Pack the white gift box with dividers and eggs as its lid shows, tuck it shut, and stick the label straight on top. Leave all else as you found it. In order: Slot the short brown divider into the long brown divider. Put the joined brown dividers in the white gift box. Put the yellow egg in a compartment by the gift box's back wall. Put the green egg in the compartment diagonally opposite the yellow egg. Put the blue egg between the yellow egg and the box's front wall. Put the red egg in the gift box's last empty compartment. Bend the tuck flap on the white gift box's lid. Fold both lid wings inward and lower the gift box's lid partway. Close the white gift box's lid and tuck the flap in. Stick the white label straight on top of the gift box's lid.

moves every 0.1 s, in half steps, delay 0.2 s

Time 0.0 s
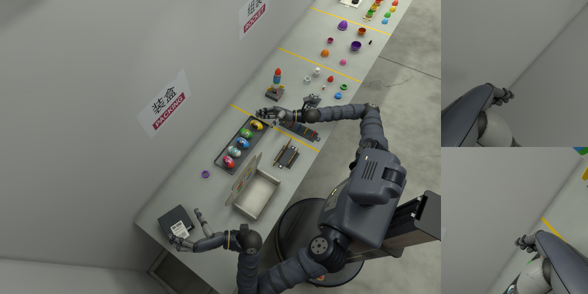C563 R533773423413493451451523584096t515488623i521606624m504606625r487607622l472604602e664790434 L453717290425502566564523573096t515512623i521394624m504394625r487393622l472396602e504793239

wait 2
Li501500500r500511501l500502501
Li502500500m501500500r500542494l502524507
Li502500500m502500500r502563467l506554496
Lr503551448l507561468
Ll505539455
Ll501511465
Ll500499483
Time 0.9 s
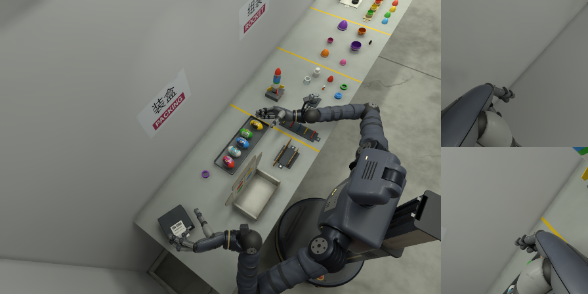C563 R533773423413493451451523584096t515488623i521606624m504606625r487607622l472604602e664790434 L453717290425502566564523573096t515512623i523394624m506394625r490460581l478459587e504793239

Lr500500495
hold
Ri501500500r500489501l500498501
Ri502500500m501500500r500458494l502476507
Ri502500500m502500500r502437467l506446496
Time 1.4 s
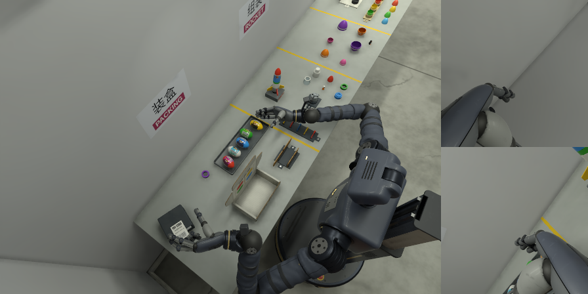C563 R533773423413493451451523584096t515488623i521606624m504606625r487606622l472604602e664790434 L453717290425502566564523573096t515512623i523394624m506394625r490460567l478461560e504793239

Rm502500500r503449447l507439468
Rr502476456l505461455
Rr501496479l501489465
Rl500501483
Rr500500498
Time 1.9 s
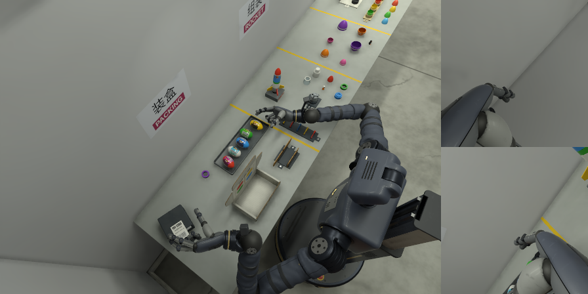C563 R533773423413493451451523584096t515488623i523606624m506606625r490539572l479538570e664790434 L453717290425502566564523573096t515512623i523394624m506394625r490460566l478461560e504793239

R500498500r500501496l501500497 L500498500
R500492500e500492500 L500492500e500492500
R500484500r500500498e500484500 L500484500e500484500
R500476500r500500499e500476500 L502476500e502476500
R500470500e500468500 L502470500e502470500
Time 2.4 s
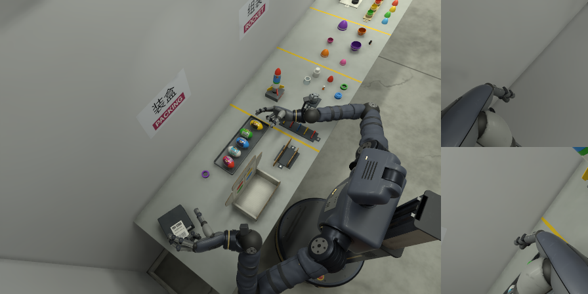C563 R533772423413493451451523584096t515488623i523606624m506606625r490540567l479539560e663789434 L453716290425502566564523573096t515512623i523394624m506394625r490460566l478461560e504791239

R500462500e500462500 L500462500e500462500
R502456500e500458500 L500456500e498456500
R502448500e498454502 L500450500e495450503
R500452500e498456502 L500452500e495454503
R500460500e498460500 L500458500e498460500
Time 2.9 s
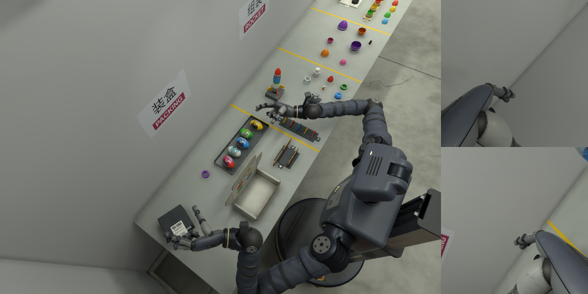C563 R533762423413493451451523584096t515488623i523606624m506606625r490540566l479539560e663778435 L453705290425502566564523573096t515512623i523394624m506394625r490460566l478461560e503780239

R500462500e500462500 L500462500e500462500
R500464500e500464500 L500464500e502464500
R500462500e500462500 L500462500e500462500
R500462500e500462500 L502462500e500464500
R500464500e500464500 L502464500e502464500
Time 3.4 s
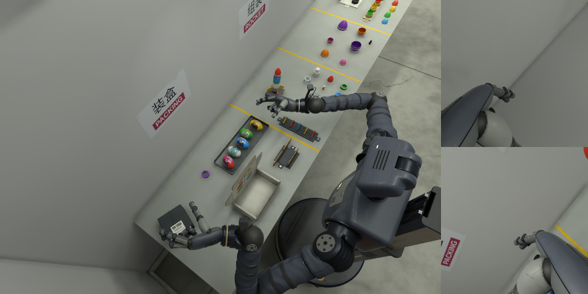C563 R533751423413493451451523584096t515488623i523606624m506606625r490540566l479539560e663767435 L453694290425502566564523573096t515512623i523394624m506394625r490460566l478461560e503769239

R500462500e500462500 L500460500e500462500
R500460500e500460500 L500460500e500460500
R500460500e500460500 L500462500e502462500
R500458500e500460500 L500460500e500460500
R500460500e500460500 L500458500e500460500
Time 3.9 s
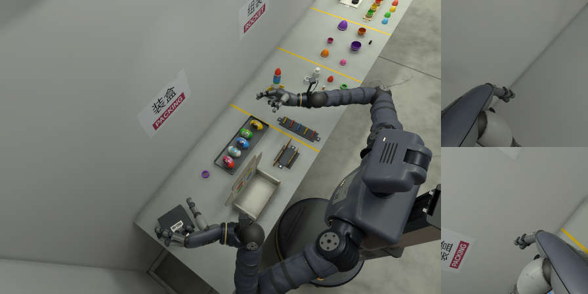C563 R533740423413493451451523584096t515488623i523606624m506606625r490540566l479539560e663756435 L453683290425502566564523573096t515512623i523394624m506394625r490460566l478461560e503759239

R500462500e500460500 L500460500e500460500
R500462500e500462500 L500462500e502462500
R500458500e500460500 L500460500e500460500
R500460500e500460500 L502460500e500460500
R502462500e502462500 L502462500e500462500
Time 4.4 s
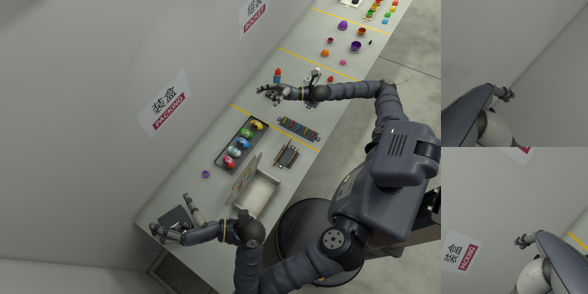C563 R533729423413493451451523584096t515488623i523606624m506606625r490540566l479539560e663745435 L453672290425502566564523573096t515512623i523394624m506394625r490460566l478461560e503747239

R502464500e502464500 L500462500e500464500
R500460500e500462500 L500460500e500460500
R500458500e498458500 L500458500e500458500
R500458500e500458500 L500458500e500460500
R500460498e500460500 L500460500e502460500
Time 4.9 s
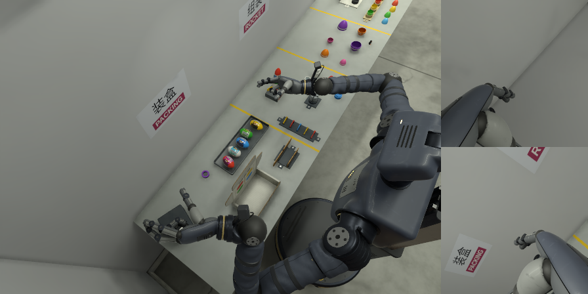C563 R533718423413493451451523584096t515488623i523606624m506606625r490540566l479539560e663734435 L453661290425502566564523573096t515512623i523394624m506394625r490460566l478461560e503736239

R500460500e500460500 L500460500e502460500
R500460500e500458500 L500458500e500460500
R500458500e500458500 L500458500e500458500
R500458500e500458500 L500460500e500460500
R500460500e500460500 L502460500e500460500
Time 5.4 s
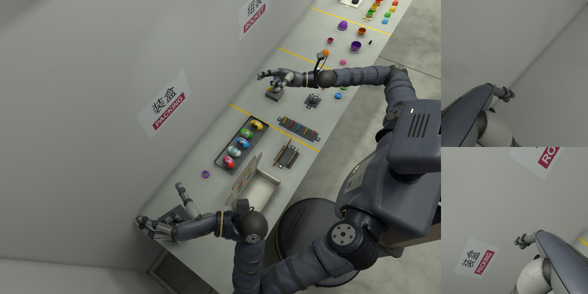C563 R533706423413493451451523584096t515488623i523606624m506606625r490540566l479539560e663723435 L453650290425502566564523573096t515512623i523394624m506394625r490460566l478461560e503725239

R500460500e500460500 L502460500e502462500
R500464500e502462498 L500464500e505464497
R502472500e502468498 L500474500e507472494
R502482500e502478498 L500482498e504480497
R500490500e500488500 L500488498e500488500
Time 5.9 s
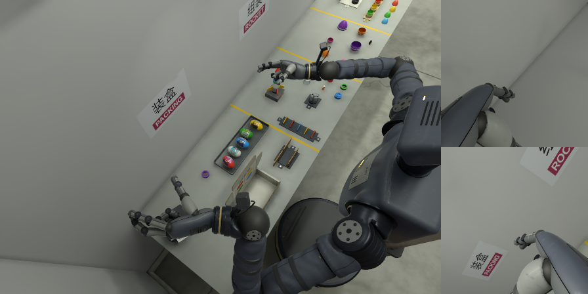C563 R533696423413493451451523584096t515488623i523606624m506606625r490540566l479539560e664712434 L453639290425502566564523573096t515512623i523394624m506394625r490460566l478461560e504715239

hold
hold
R500498500
hold
hold
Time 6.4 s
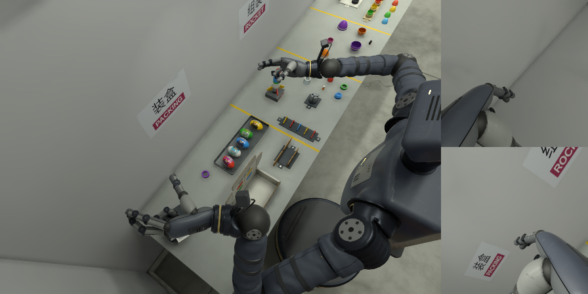C563 R533694423413493451451523584096t515488623i523606624m506606625r490540566l479539560e664711434 L453638290425502566564523573096t515512623i523394624m506394625r490460566l478461560e504714238

hold
Re496526491
Re490550480
Re485558475
Re480562471
Re475566468
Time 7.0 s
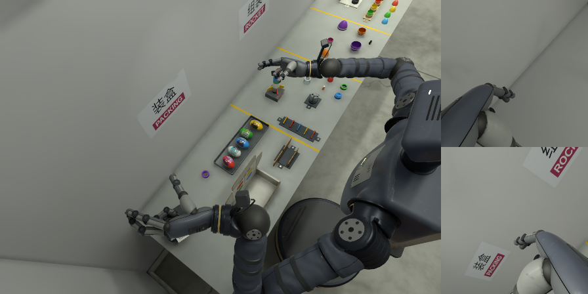C563 R533694423413493451451523584096t515488623i523606624m506606625r490540566l479539560e662719431 L453637290425502566564523573096t515512623i523394624m506394625r490460566l478461560e504714238

Re470568463
Re465568456
Re457568452
Re450568445
R500498498e443566440
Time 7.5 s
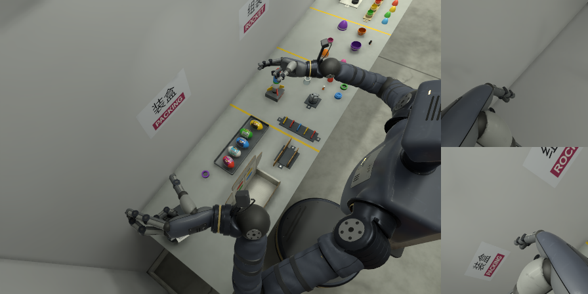C563 R533694423413493451451523584096t515488623i523606624m506606625r490540566l479539560e653738420 L453637290425502566564523573096t515512623i523394624m506394625r490460566l478461560e504714238

Re436560436
Re429554433
Re425544432
Re445528450
hold
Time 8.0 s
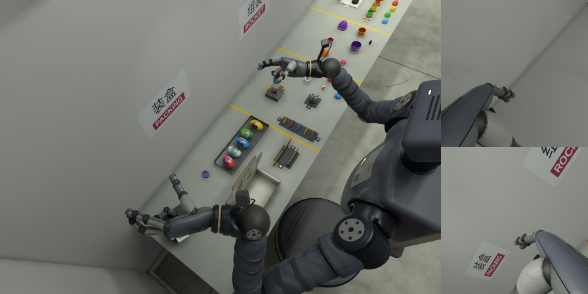C563 R533694423413493451451523584096t515488623i523606624m506606625r490540566l479539560e635753402 L453638290425502566564523573096t515512623i523394624m506394625r490460566l478461560e504714238

hold
hold
hold
R513532485507496494500t500504501i500493501m500496500
R529566472514492489500t500512501i500485501m500488500
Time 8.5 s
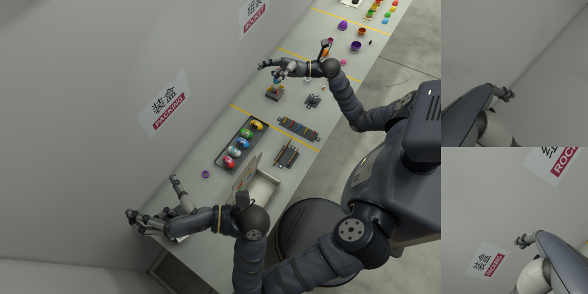C563 R533694423413493452451523584096t515488623i523606624m506606625r490540566l479539560e632754400 L453637290425502566564523573096t515512623i523394624m506394625r490460566l478461560e504714238

R541586463522488485500i501486501m500488500
R547596458527484482500t500513500i501489500m500488500
R548602455530482478500t500512500i500489500m500488500
R546602454534480475500t500513500i500489500m500488500
R543600452536478474500t500513500i500489500m500488500
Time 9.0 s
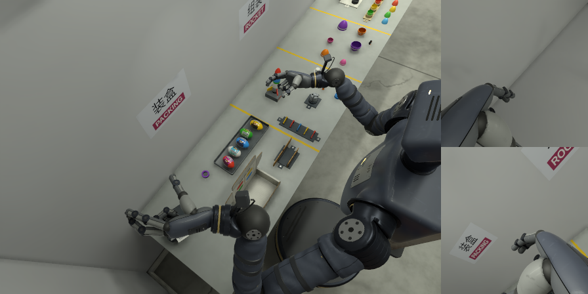C563 R542715414419514444445515583073t515503624i524588626m506592625r490540566l479539560e656755394 L453637290425502566564523573096t515512623i523394624m506394625r490460566l478461560e504714238

R544600454535478472500t500512500i500488500m500488500
R544602454535478472500t500510500i500488500m500488500e561476490
R543602452537478472500t500509500i500494500m500488500
R543602452536480474500t500508500i500495500m500495500
R543602452534482475500t500503500m500496500
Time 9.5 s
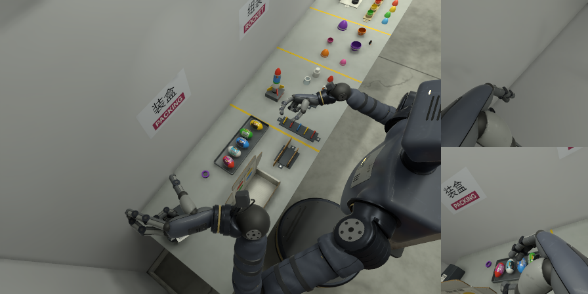C563 R555745401439552441432504573035t515521624i524570626m506572625r490540566l479539560e676748391 L453637290425502566564523573096t515512623i523394624m506394625r490460566l478461560e504714238

R541604453530482478500t500503500
R538604457527484480500t500503499i500497499m500496499l500500499
R527598470519488484500t500502500i500500499m500499500l500500499
R515584483512492489500l500501500
R507550493507496494500i500501500l500500501
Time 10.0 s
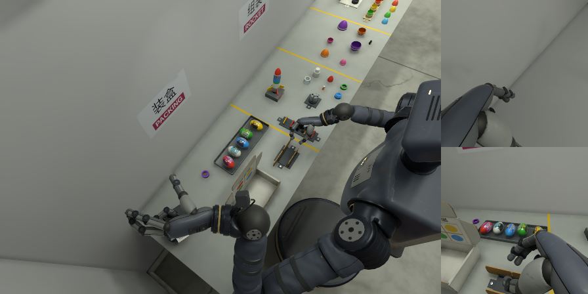C563 R567775389462579451421500561023t515527624i524565625m506565625r490540566l479539559e685745384 L453637290425502566564523573096t515512623i523394624m506394625r490460566l478461560e504714238

hold
hold
hold
hold
hold
R498498502
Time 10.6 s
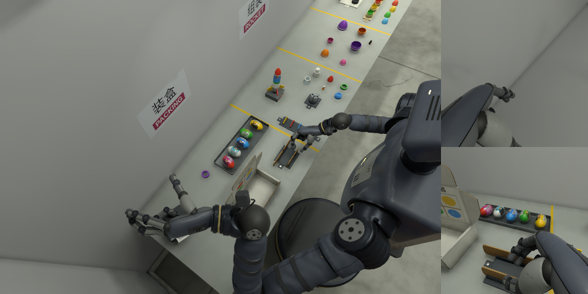C563 R569784387466582454419500559024t515528624i524566625m506566625r490540566l479539560e685746383 L453637290425502566564523573096t515512623i523394624m506394625r490460566l478461560e504714238

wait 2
R500500500
hold
R500504500
R498524502
R496546503
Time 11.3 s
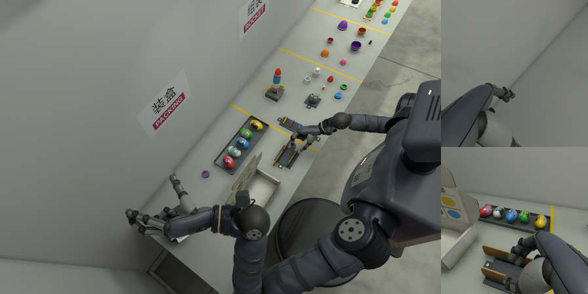C563 R569784388466582454419500559024t515528624i524566625m506566625r490540566l479539560e684746383 L453637290425502566564523573096t515512623i523394624m506394625r490460566l478461560e504714238

R498550502500498502500
R500542502
R500534500
R500528500
R500516500
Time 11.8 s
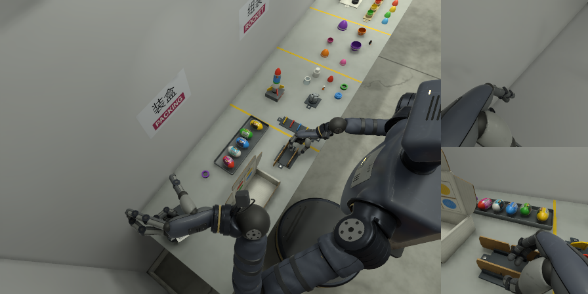C563 R568795388466582454419499558024t515528624i524566625m506566625r490540566l479539560e683747383 L453637290425502566564523573096t515512623i523394624m506394625r490460566l478461560e504714238

hold
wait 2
Rt500505500i500497501m500495500
hold
Rt500505500i500496500m500495500
Rt500505500i500493500m500495500
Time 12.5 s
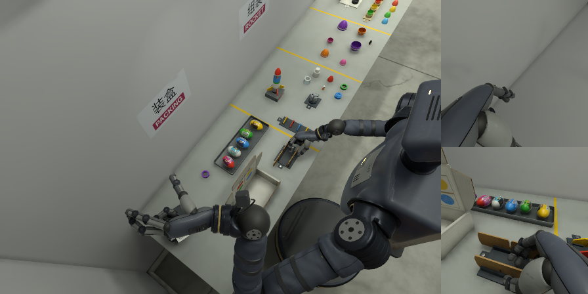C563 R568797388466582454419499559020t515530624i524565626m506564626r490540566l479539560e683747383 L453637290425502566564523573096t515512623i523394624m506394625r490460566l478461560e504714238

Rt500504500m500495500
Rt500504500i500494500m500494500
Rt500504500i500493500m500494500
Rt500505500i500493500m500494500
Rt500505500
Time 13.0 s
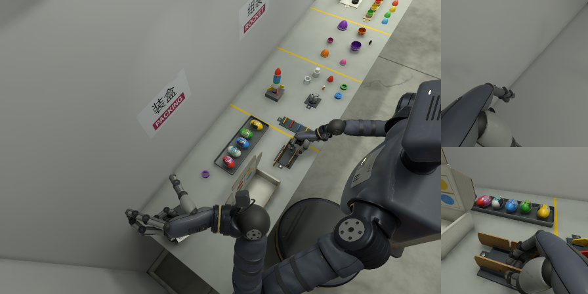C563 R568797388466582454419499559005t515536624i524557626m506555626r490540566l479539560e683747383 L453637290425502566564523573096t515512623i523394624m506394625r490460566l478461560e504714238

Rt500504498i499497498m500498498l500500499
Rt501511496i498495498m500496497r500501498l500500498
Rt501517493i498492496m499493495r500500497l501500497
Rt502517493i498491496m499492496r500500497e502494518
Rr500500497l501501497e504478550
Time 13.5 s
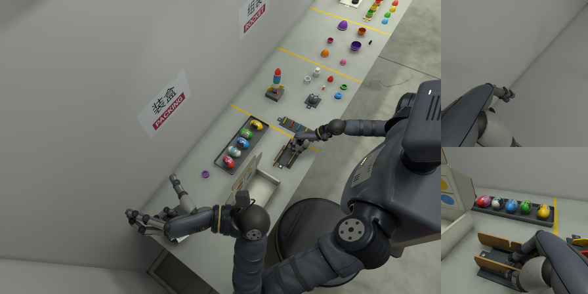C563 R568797388466582454419499559000t515539624i524553626m506553625r490540565l478539559e683747383 L453637290425502566564523573096t515512623i523394624m506394625r490460566l478461560e504714238

Rt502517494m500492496r500500497e501468573
Rr500500497l501500498e497464576
Rr500500497l500500498e492466571
Re488466564
Rr500501497l500500498e485468558
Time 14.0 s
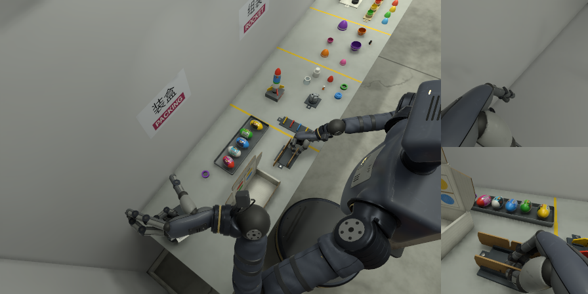C563 R568797388466582454419499559000t515539624i524552625m506552625r490540560l479540555e683739400 L453637290425502566564523573096t515512623i523394624m506394625r490460566l478461560e504714238

Re483468555
Rl500501498e482470551
Re481472545
Rr499501499e478472543
Re476472542
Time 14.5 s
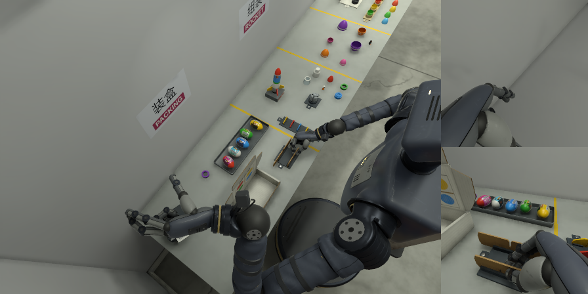C563 R568797388466582454419499558000t515539624i524552625m506552625r490541557l479540552e678731414 L453637290425502566564523573096t515512623i523394624m506394625r490460566l478461560e504714238

Re477474537
R500488500r500502499l500501499
R500474500500502500500
R502464498500514500500e509490502
R504460497500526500500e516502489
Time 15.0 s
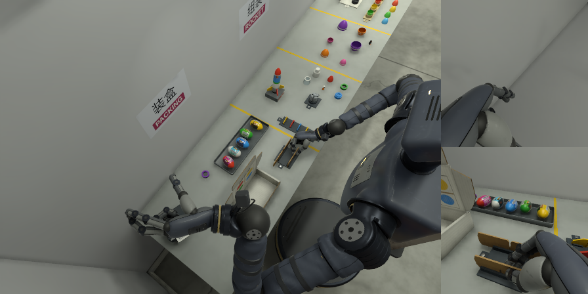C563 R568796388466582454419499559000t515539624i524552625m506552625r490543556l478541551e674725421 L453638290425502566564523573096t515512623i523394624m506394625r490460566l478461560e504714238

R501462496500542500500
R503468493500558500500
R503472495500566500500
R501474496500566500500e495578413
R497476495500566500500e476584403
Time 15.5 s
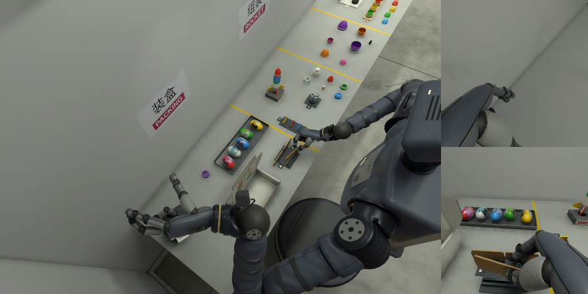C563 R568786388451582470446499584000t515539624i524552625m506552625r490543556l478542551e679735410 L453637290425502566564523573096t515512623i523394624m506394625r490460566l478461560e504714239

R492482491500566500500e459588388
R484488491500566498500e439586380
R478492490502566498500e419576382
R473498489502566500500e405562387
R469502490500566500500e397546395
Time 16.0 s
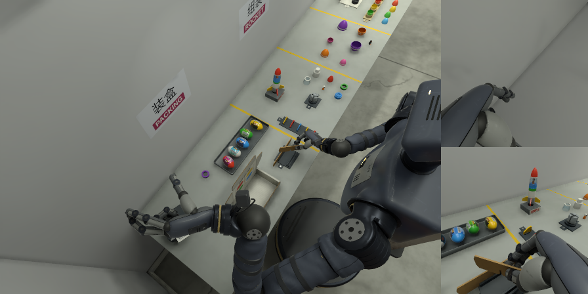C563 R566780388443582503506500600000t515539624i524552625m506552625r490543556l478542551e666756381 L453637290425502566564523573096t515512623i523394624m506394625r490460566l478461560e504714238

R469510490500562498500e396530411
R472520491500556498500e406516440
R482516493500534500500e441506471
R493504497500512500500
R502500502
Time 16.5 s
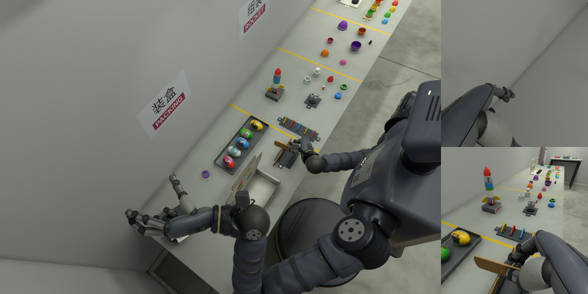C563 R559783386454582534559500581000t515539624i524552625m506552625r490543556l478542551e642764361 L453638290425502566564522573096t515512623i523394624m506394625r490460566l478461560e504714238

hold
hold
hold
hold
R500502500t503517493
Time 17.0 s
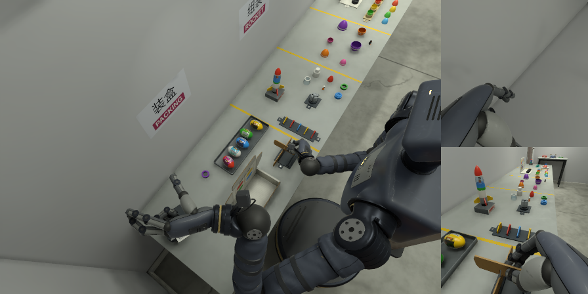C563 R559783386455582535560500580000t515539624i524552625m506552625r490543556l478542551e642764361 L453637290425502566564523573096t515512623i523394624m506394625r490460566l478461560e504714238

hold
hold
hold
hold
R498510502
R497520505502500498500
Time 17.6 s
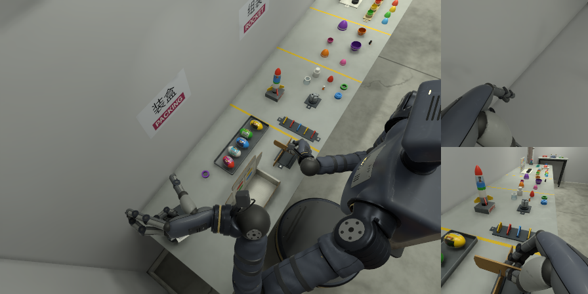C563 R559783386455582535560500580000t516539624i525552625m506552625r490543556l478542551e642764361 L453637290425502566564523573096t515512623i523394624m506394625r490460566l478461560e504714238

R497524505
R498524502500500498500
R500524500500500498500
R500522500
R500522500
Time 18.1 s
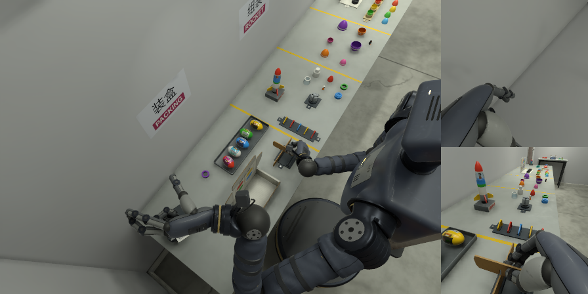C563 R558789387456583535560498580000t516539624i525552625m506552625r490543556l478542551e642764360 L453637290425502566564523573096t515512623i523394624m506394625r490460566l478461560e504714238

R500520500
R500512500
hold
hold
hold
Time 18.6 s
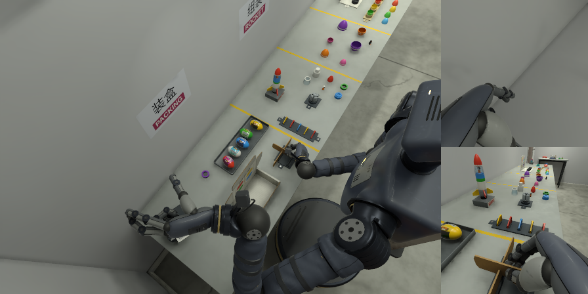C563 R558794387456583535560498580000t516539624i525552625m506552625r490543556l478542551e643764360 L453637290425502566564523573096t515512623i523394624m506394625r490460566l478461560e504714238

hold
hold
R502498502
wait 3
Rt501509497i499496499m499496498
Rt499500500i500499500m500499500
Rt500498500i500501500m500502500
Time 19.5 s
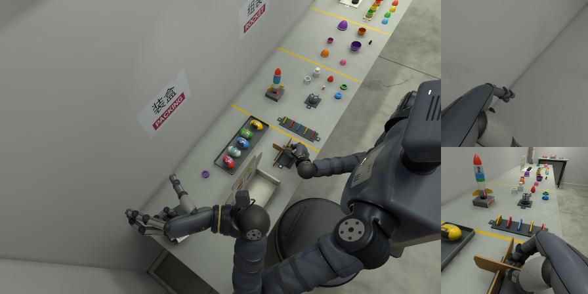C563 R559793387456583535560498580000t516539624i525553626m506552625r490543556l478542551e643764360 L453637290425502566564523573096t515512623i523394624m506394625r490460566l478461560e504714238

Rt500497500i500503500m500503500
Rt500497499i500506500m500504499
Rt500493500i500510500m500509500r500499502l500499501
Rt500492500i499511499m500511500r500496504l501498505
Rt500493500r500499505l500499504
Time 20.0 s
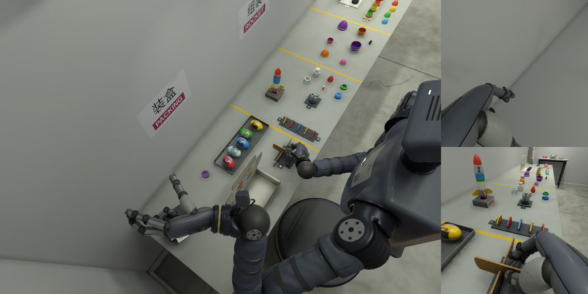C563 R559793387456583535560498580009t515534624i525559626m506558625r490543556l478542551e643764360 L453637290425502566564523573096t515512623i523394624m506394625r490460566l478461560e504714238

Rt500496500i499504500r500499503l501498504
Rr500501504l501499504
R500494500l501499504
R500482500r500501503
R500472500500494498500r500500502
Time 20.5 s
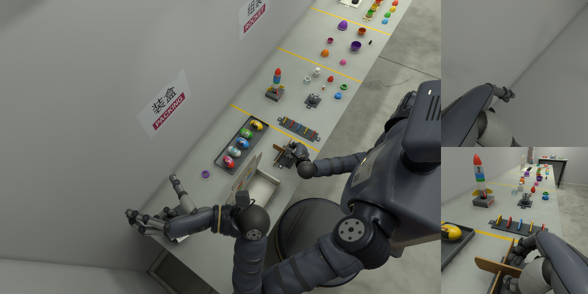C563 R559793387456583535560498580024t515527624i524566625m506566625r490541563l479539558e643764360 L453637290425502566564523573096t515512623i523394624m506394625r490460566l478461560e504714238

R500466502501482494500l500500501e508498527
R501466506502468491500r500499501e520496547
R500472510502452487500r500499501
R500478512501444484500
R499480515501442484500
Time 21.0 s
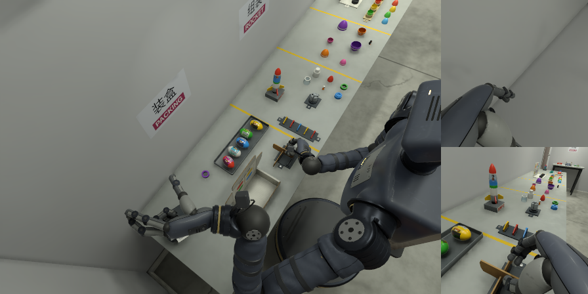C563 R558785388455585525540494592025t515527624i524566625m506566625r490541565l479539559e647763369 L453638290425502566564523573096t515512623i523394624m506394625r490460566l478461560e504714238

R499482516501442485500e535478581
R497484517501444485500e532472587
R497486517501444484500e527466584
R497486517501442484500e525460585
R497486517501442485500e522454587
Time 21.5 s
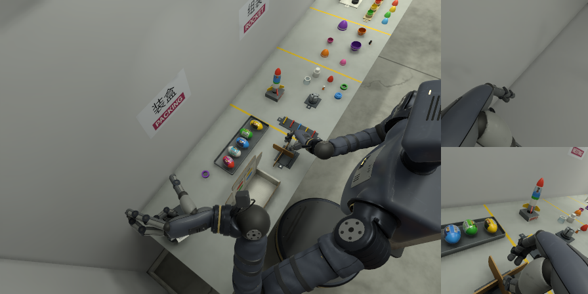C563 R558780391461592503485491598025t515527624i524566625m506566625r490540566l479539560e656756391 L453637290425502566564523573096t515512623i523394624m506394625r490460566l478461560e504714238

R498486519501444485500
R496492521501444484500
R496498521499442484500
R495512517499448486500
R498532511500458490500
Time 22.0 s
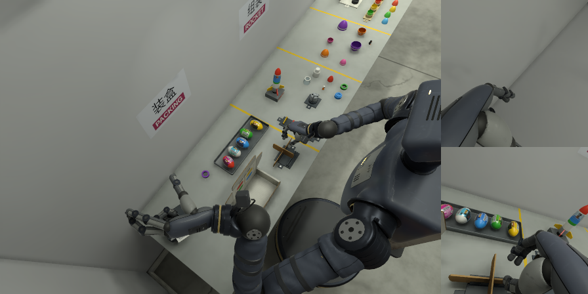C563 R558778396479597487434496575024t515527624i524566625m506566625r490540566l479539560e660742413 L453637290425502566564523573096t515512623i523394624m506394625r490460566l478461560e504714238

R499534504500472492500
hold
R500502500
hold
hold
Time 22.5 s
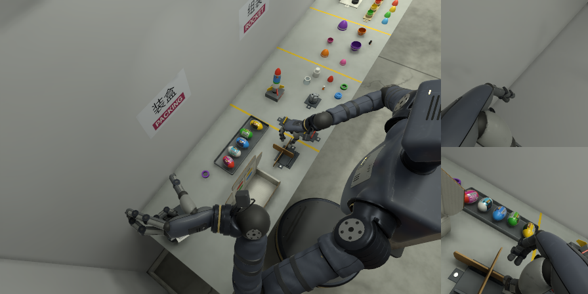C563 R558783397488598483419500559024t515527624i524566625m506566625r490540566l479539560e660737418 L453637290425502566564523573096t515512623i523394624m506394625r490460566l478461560e504714238

R504526497
R505548495498502502500e510510488
R504550497e507510486
R502542500500502502500e503510487
R500534500
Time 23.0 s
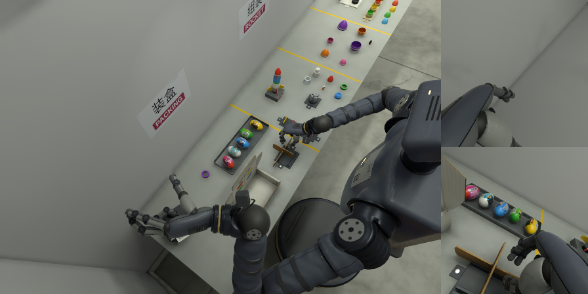C563 R558791397487598483420500560024t515527624i524566625m506566625r490540566l479539560e661739416 L453637290425502566564523573096t515512623i523394624m506394625r490460566l478461560e504714238

R502528498
R502516500
hold
R500500500
hold
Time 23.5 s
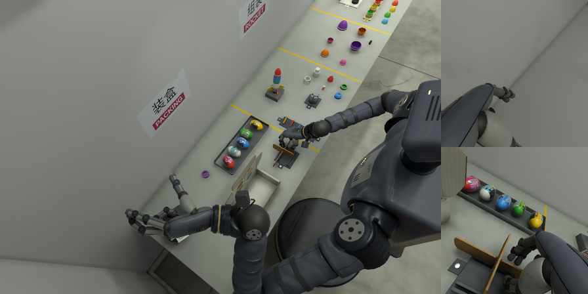C563 R559797397487598483420499560024t515527624i524566625m506566625r490540566l479539560e662740414 L453637290425502566564523573096t515512623i523394624m506394625r490460566l478461560e504714238

Rt500503500i500495500m500496500
Rt500504500m500495500
Rt500504500i500494500
Rt500504500i500494500m500495500
Rt500503500i500494500m500495500
Rt500503500i500494500m500495500
Rt499504500i500494500m500495500
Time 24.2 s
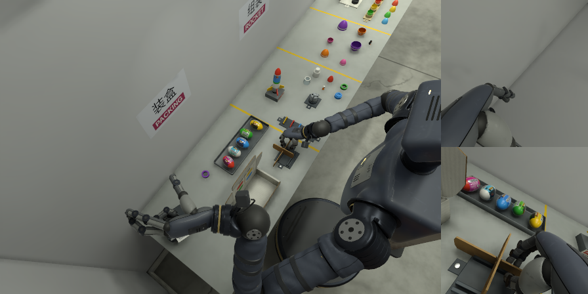C563 R559797397487598483420499560011t516533624i524558626m506559625r490540566l479539560e662740414 L453637290425502566564523573096t515512623i523394624m506394625r490460566l478461560e504714238

Rm500495500
Rt500504500i500499499m500495500
Rt500504500m500500499
R502498500t500504500m500501499
R502486500t500504500
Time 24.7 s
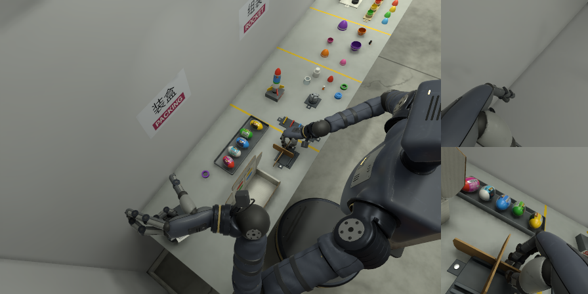C563 R558797397487598483420499561002t515538624i524555626m506555626r490540566l479539560e662740414 L453638290425502566564523573096t515512623i523394624m506394625r490460566l478461560e504714238

R500472500t500505500
R500458498t501505498i499496499m500496499
R498448492t501511495i498493497m499493497r500500497l501500498
R495438464t502515493i498490496m499490495
R492434432i498492497m499492496r500500497l501500497
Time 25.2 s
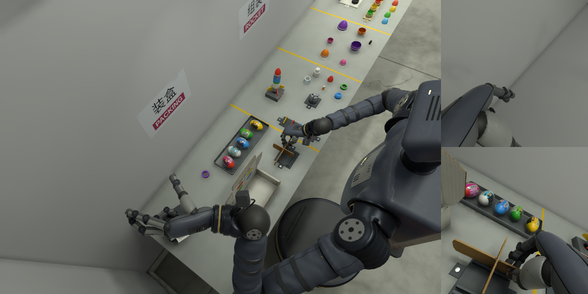C563 R558789396486598483420499561000t515541624i524554625m506555625r490540565l479539559e661739416 L453637290425502566564523573096t515512623i523394624m506394625r490460566l478461560e504714238

R488442402r500500497l501500497e448544468
R481454388
R467464386500498498500i498492497r500500497l500500498
R451472390r500500497l500500498
R429480404500498500500e389540427
